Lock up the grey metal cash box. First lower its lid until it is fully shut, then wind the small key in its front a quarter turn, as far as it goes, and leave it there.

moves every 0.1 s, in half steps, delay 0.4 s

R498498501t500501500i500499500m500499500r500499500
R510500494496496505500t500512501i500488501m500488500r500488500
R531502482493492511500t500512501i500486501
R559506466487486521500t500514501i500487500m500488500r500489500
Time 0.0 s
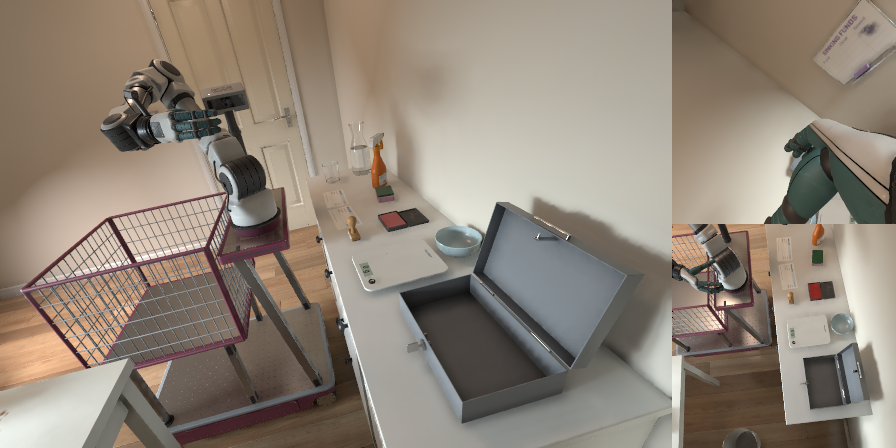C527 R426513429592504539539500408096t515488623i521606624m504606625r487607622e355487526

R580510454482482529500t500513500i500488500m500488500r500488500
R595512448478478534500t500512500i500488500m500488500r500488500
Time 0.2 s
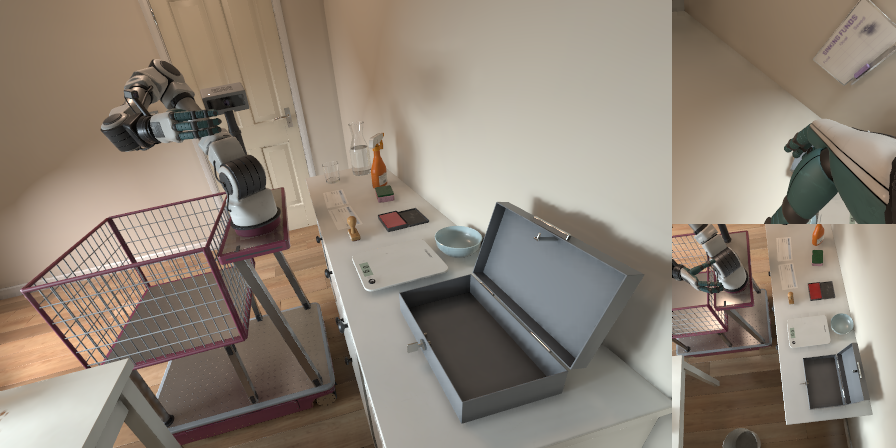C527 R426513429592505540540500408094t515492624i521601625m504602625r487602622e355486524

R601512447474476536500t500505500i500495500m500490500r500490500
R603514446473476534500t500504500i500497500m500495500r500495500e581440396
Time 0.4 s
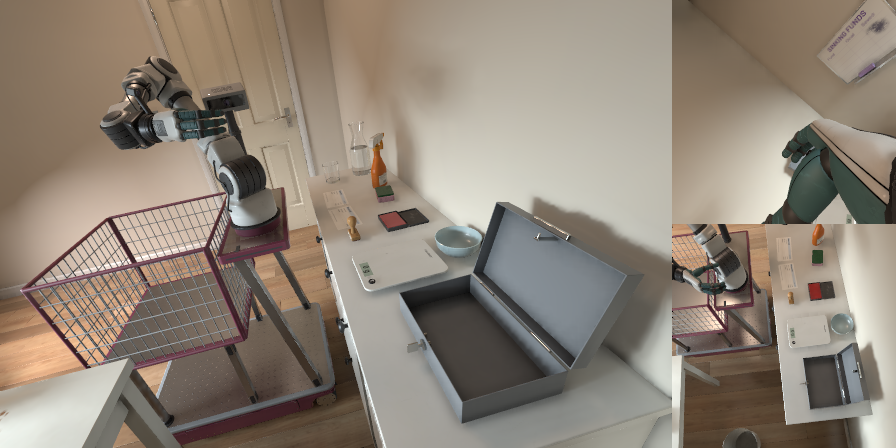C527 R432514426589514544544499410076t515501624i521591625m504594625r488594622e356483517

R605514446471476530500t500504500i500497500m500499500r500497500e599444404
R607516445469476530500t501517498i500490499m500497499
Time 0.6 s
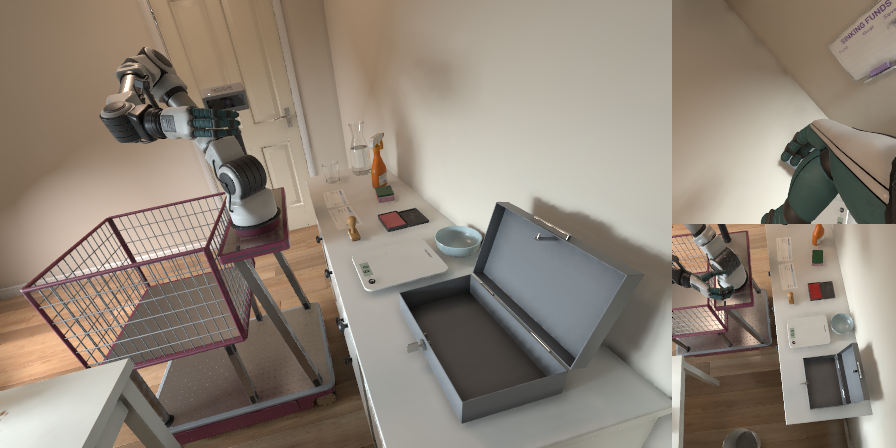C527 R442516420582528549552498414059t515510624i521583625m504585625r488586622e360476506

R608516447467474526500t500505500i500497500
R601516451466474522500t500497500i500503500m500499500
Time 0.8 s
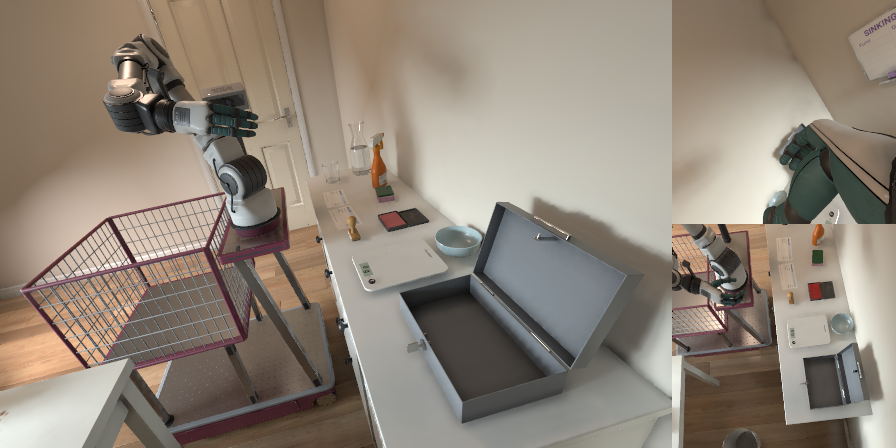C527 R453518415573543553560497420054t515511625i521581625m504581625r488581622e368470494

R604518452465472520500
R602518453466472517500t500495500
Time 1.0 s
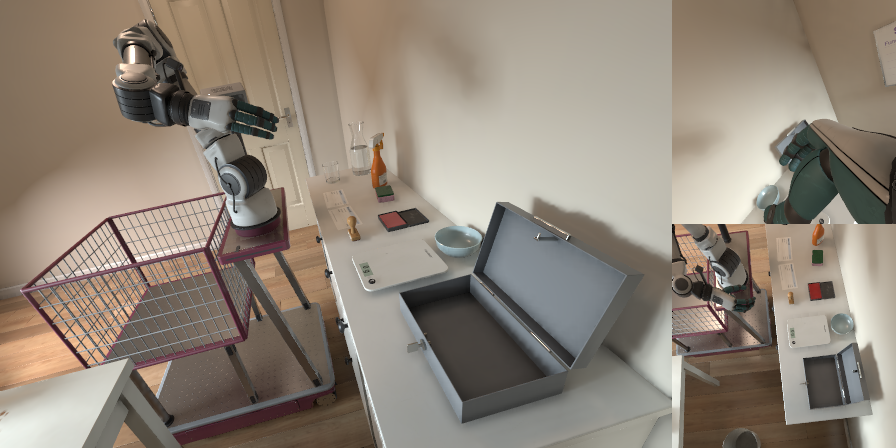C527 R464521409562557554568496426046t515518624i521577625m504580625r488580622e380464484

R599518455466472513500
R600520454464472509500
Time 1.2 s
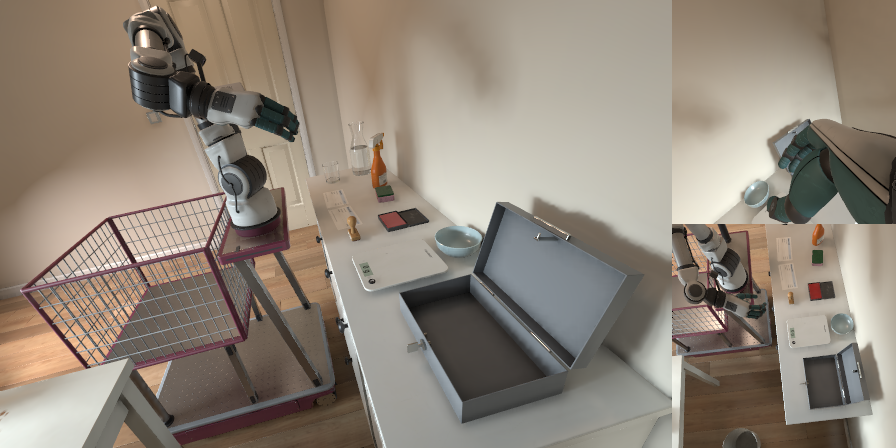C527 R475523403551568552575493434043t515519624i521577625m504578625r488580622e394461477

R599522452464472505500
R604526452464470502500
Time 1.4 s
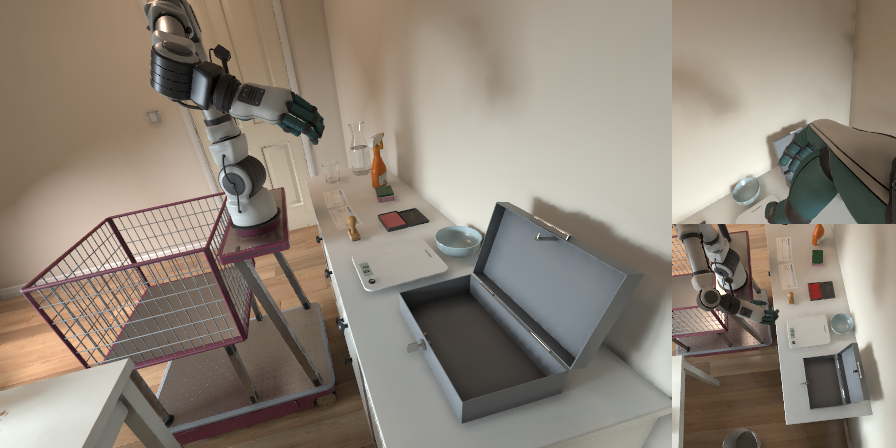C527 R486526398541578547582491444049t515515624i521579625m504579625r488580622e412460473

R602528453465470499500
R603530455467470496500
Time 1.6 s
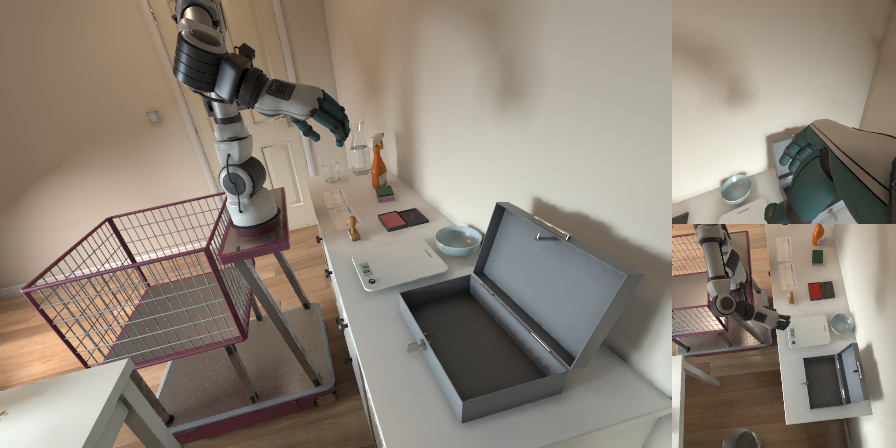C527 R496529392533585541588488454050t515514624i521579625m504579625r488580622e429462469

R600530454470472492500
R600532454471474489500
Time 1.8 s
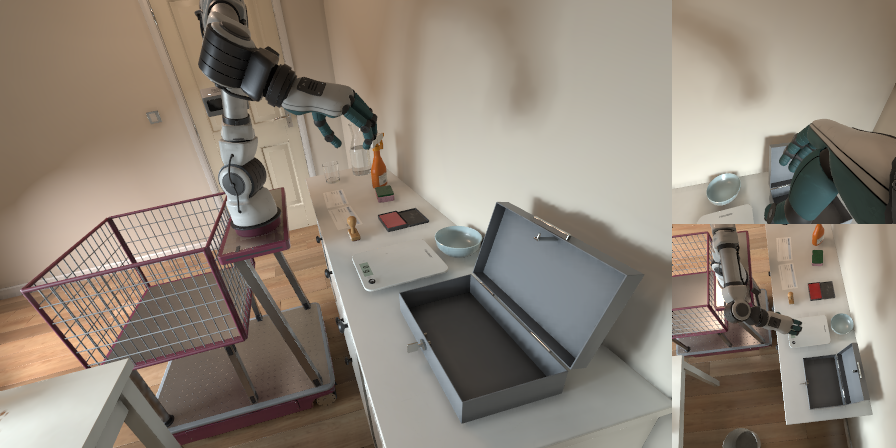C527 R508532387528591532593484466050t515514624i521579625m504579625r488580622e443466465

R602534453474478487500
R604536452479480484500
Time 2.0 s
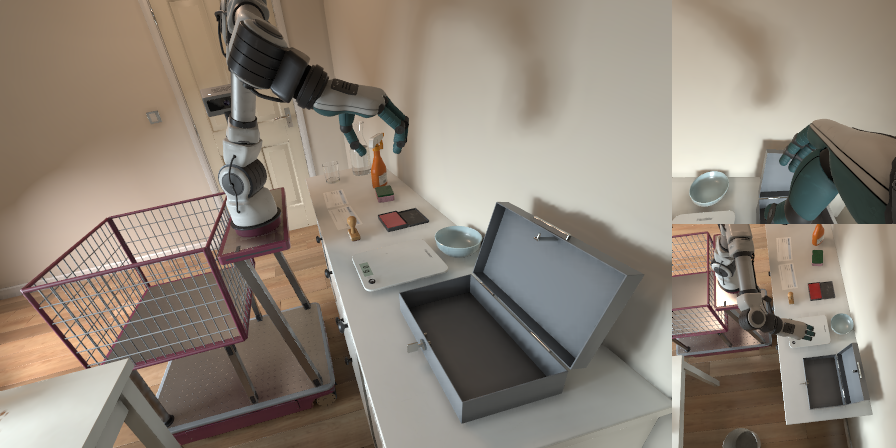C527 R519536381525594524596480480050t515514624i521579625m504579625r488580622e454471460

R604538452483480482500
R596536454487484482500e558576437
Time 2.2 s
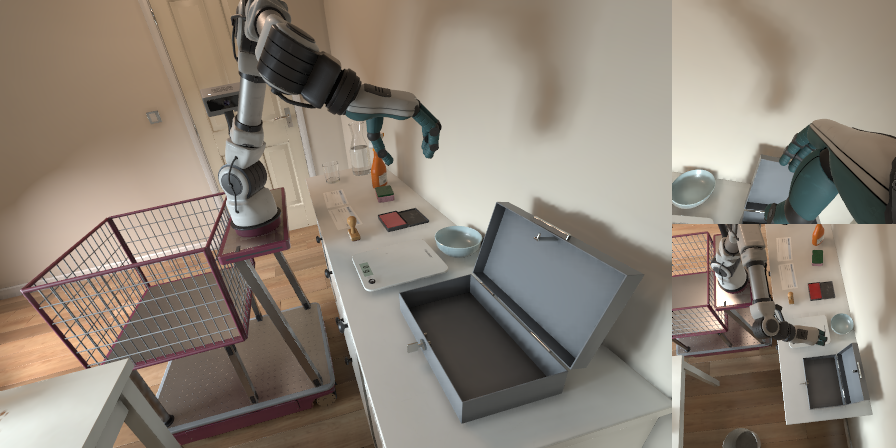C527 R530539376526595517597475492050t515514624i521579625m504579625r488580622e462476454

R589534458490488483500
R572528465493490483500
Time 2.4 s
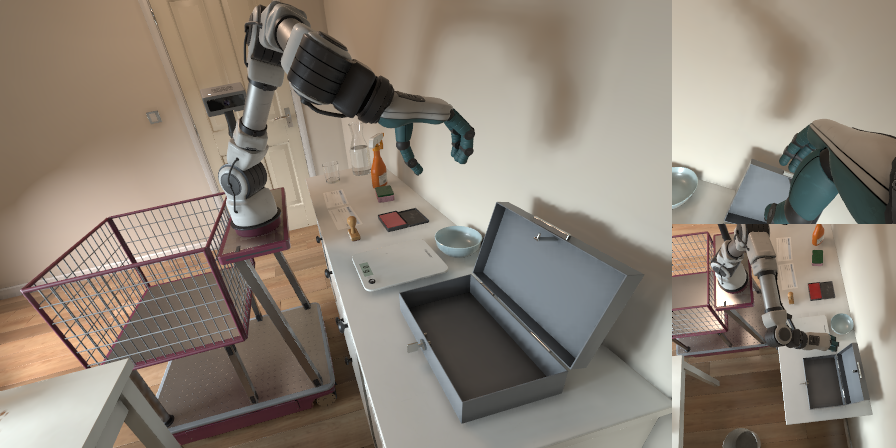C527 R542544370529595512595470502050t515514624i521579625m504579625r488580622e469483448

R552520475495494487500
R529508486498498492500
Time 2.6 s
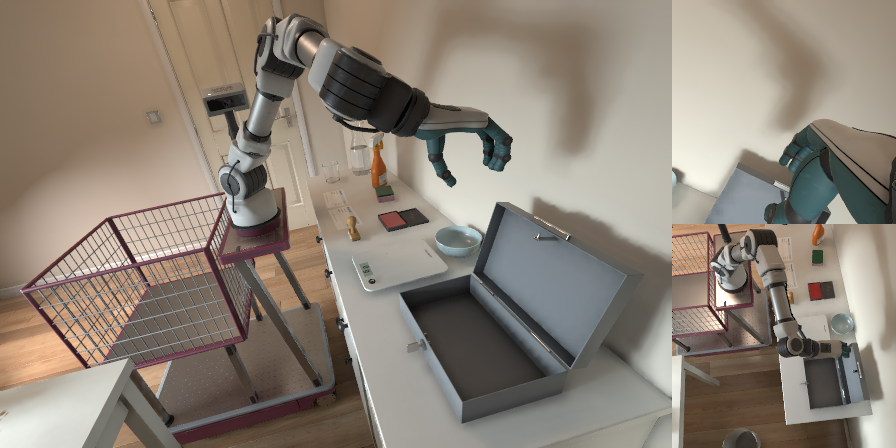C527 R552548365534593509593465510050t515514624i521579625m504579625r488580622e475491441

hold
hold
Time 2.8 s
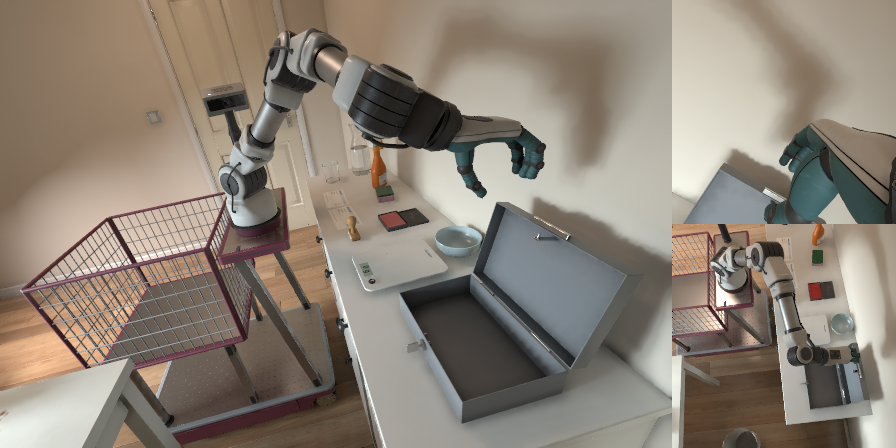C527 R561552361539592508591460515050t515514624i521579625m504579625r488580622e479498435

hold
hold
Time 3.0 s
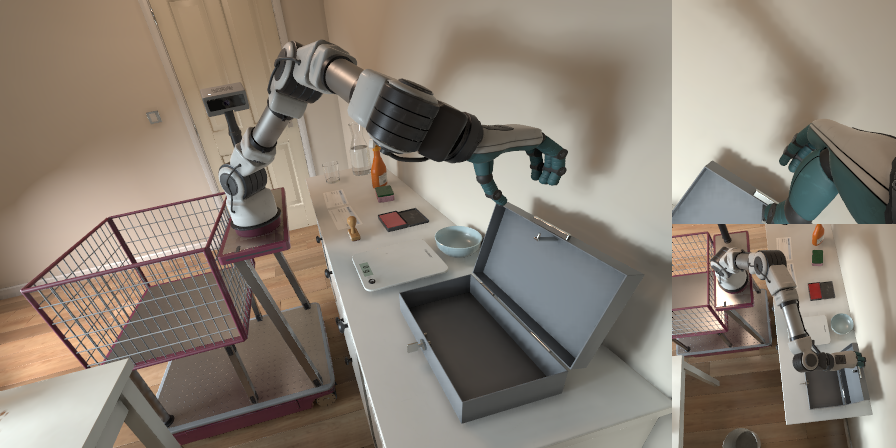C527 R565553359542591508589458516050t515514624i521579625m504579625r488580622e480501432

hold
hold
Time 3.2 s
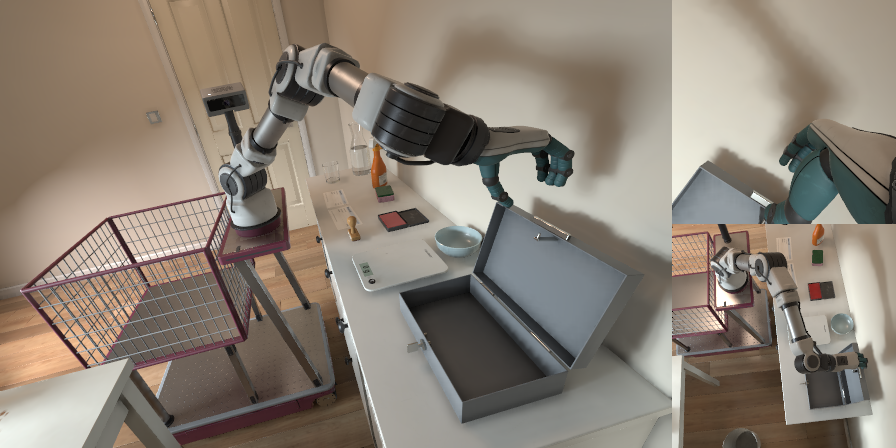C527 R565553359542590508589457516050t515514624i521579625m504579625r488580622e480502432

R495492503
hold
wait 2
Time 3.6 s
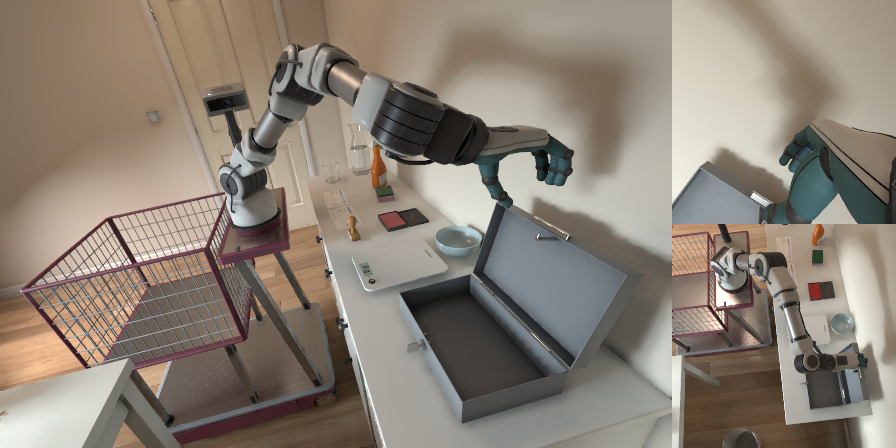C527 R565553359542590508589457516050t515514624i521579625m504579625r488580622e480501432

R519508505500498500500
R542524508
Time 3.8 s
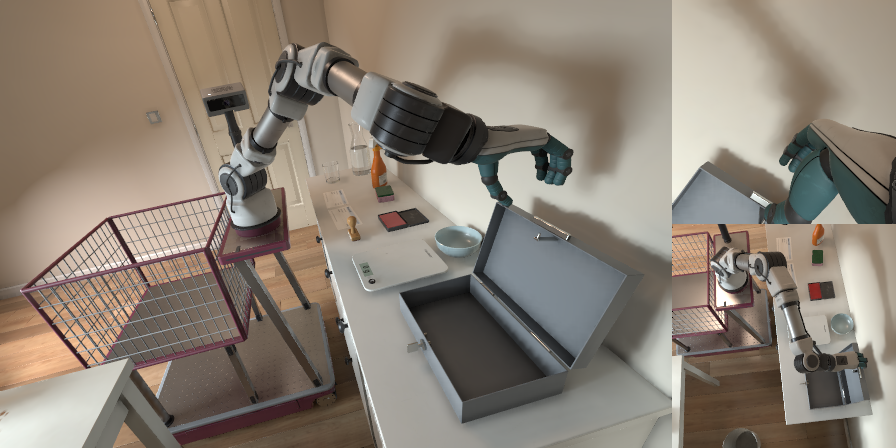C527 R565553359542590508589457516050t515514624i521579625m504579625r488580622e480501432

R554546510
R550560511499500498500
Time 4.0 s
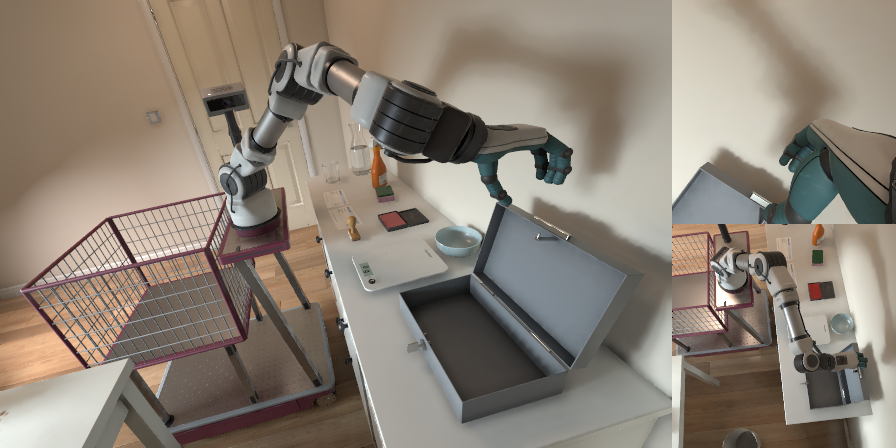C527 R565553359542590508589457516050t515514624i521579625m504579625r488580622e480501432

R537570509e530546492
R519566505e524540493
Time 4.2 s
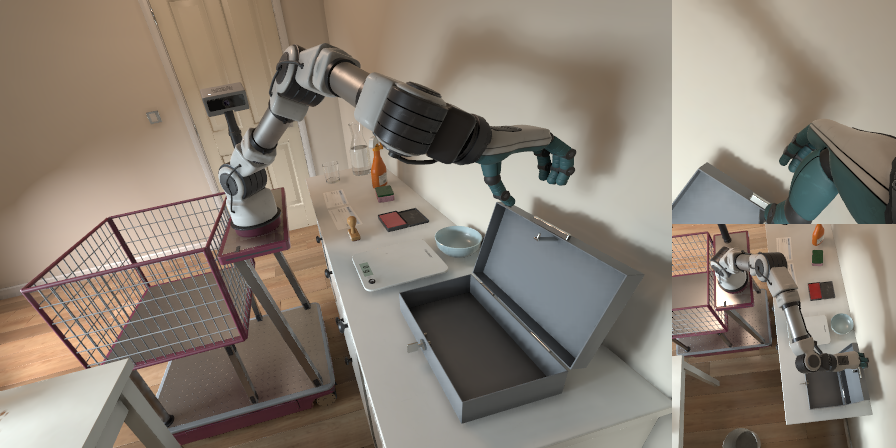C527 R570556360542591508589457517050t515514624i521579625m504579625r488580622e482504431

R505564504e517532493
R491554501e509522492
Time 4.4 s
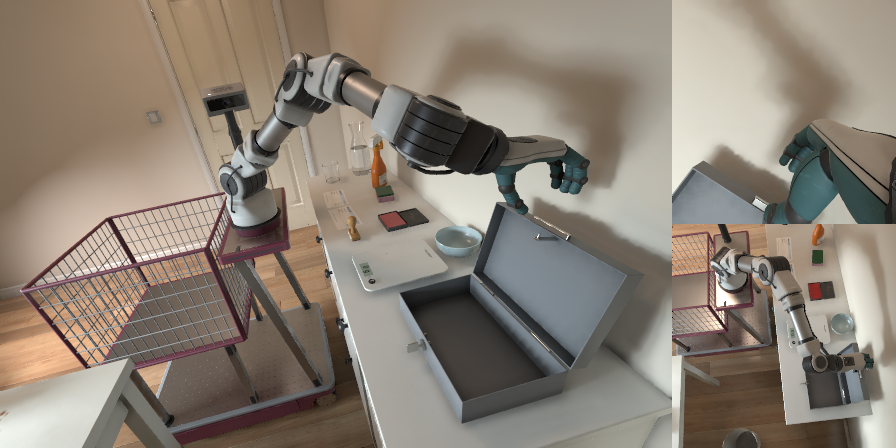C527 R575562361542590508589457517050t515514624i521579625m504579625r488580622e485508430

R478540499
R470524496
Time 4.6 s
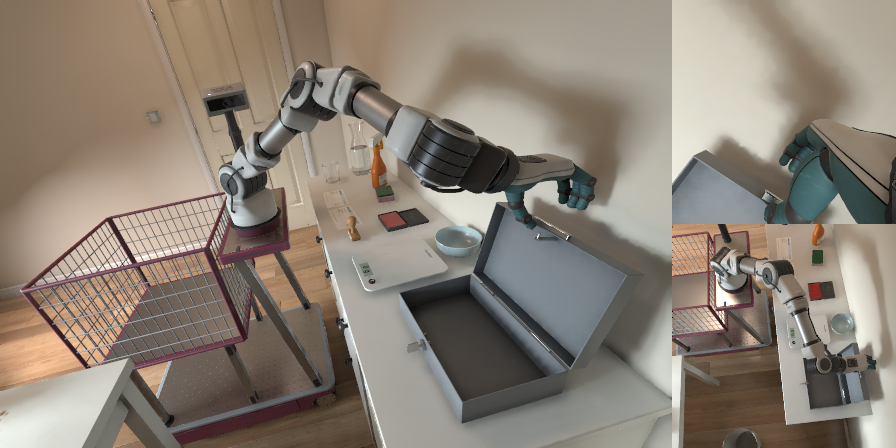C527 R578570361542590508589457517050t515514624i521579625m504579625r488580622e488512430

R459502493
R447486491
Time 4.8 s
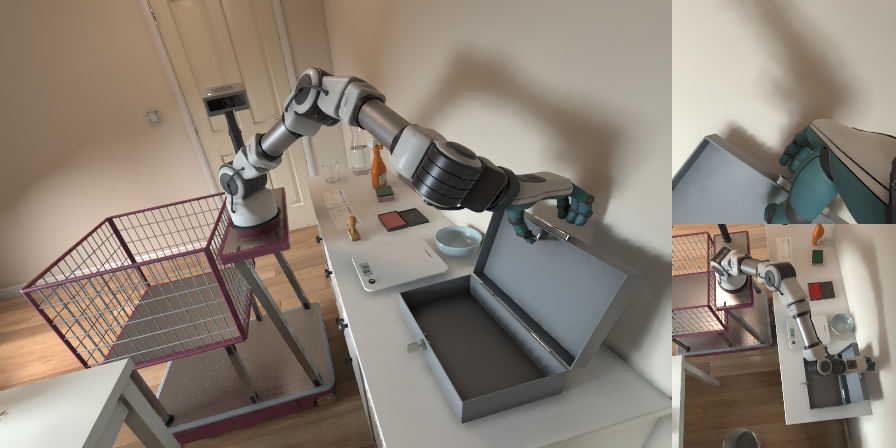C527 R577576361542590508589457517050t515514624i521579625m504579625r488580622e489514429

R434476489501500497500
R429476488i500498500
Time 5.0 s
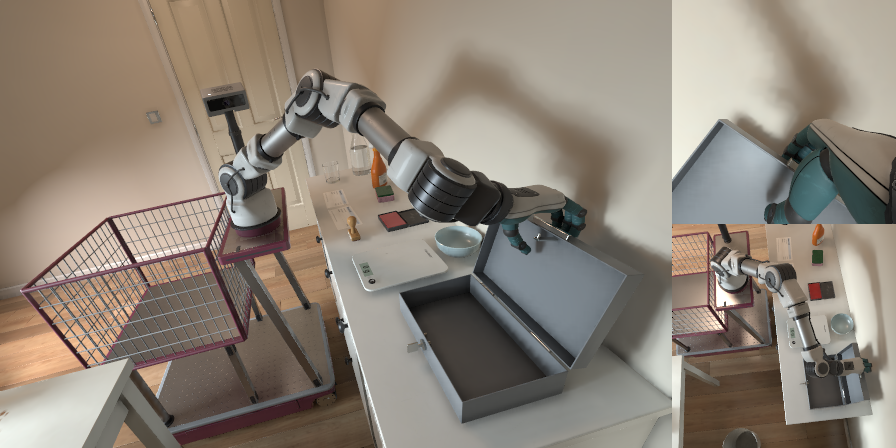C527 R575580360542590508589457517050t515514624i521579625m504579625r488580622e488514429

R423480487501500495500i500497500
R421486488502500492500e472480488
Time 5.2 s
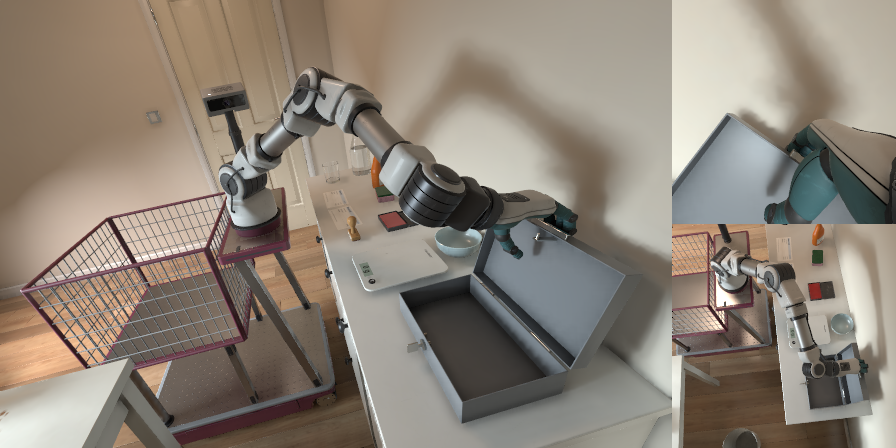C527 R570579359543590508589457517051t515514624i521581625m504579625r488580622e486512429

R420496486503500489500i500499500e476488482
R427508489502498487500
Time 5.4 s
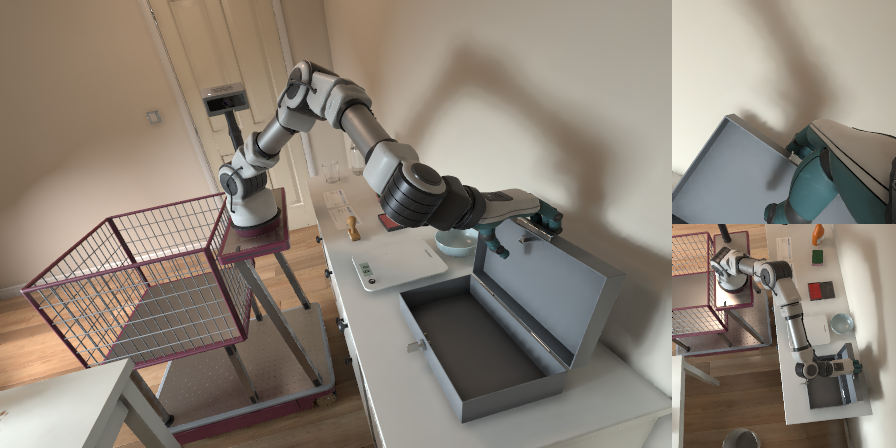C527 R563577358544590508588456516050t515514624i521581625m504579625r488580622e483508428

R424520488503498482500i500501500
R427532489505500476500
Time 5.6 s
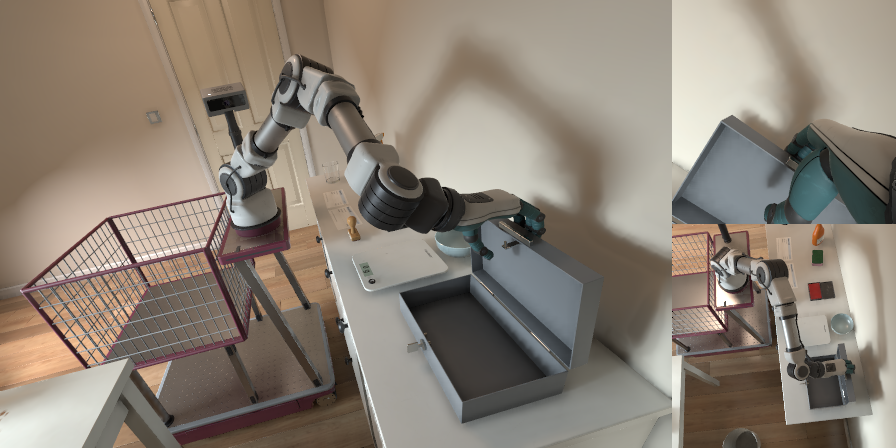C527 R554576356546588508587453516050t515514624i521579625m504579625r488580622e480505427

R431544489506500471500
R439548491505500469500
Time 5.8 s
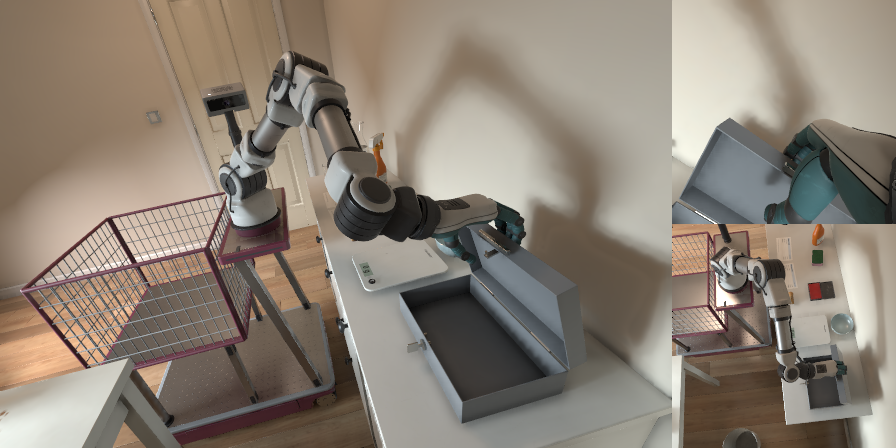C527 R547577355550586509584449516050t515514624i521579625m504579625r488580622e477504425

R445556492505500469500t500502500
R452558493506498471500
